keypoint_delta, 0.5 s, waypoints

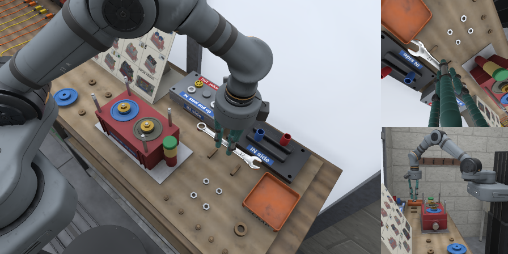R 113 591 369, 0 100 0, -66 0 -76, 27. Base. Camera 1560, 2 81 59, 100 -2 0

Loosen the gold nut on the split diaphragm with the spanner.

R501580497486499481520500523 B500500500
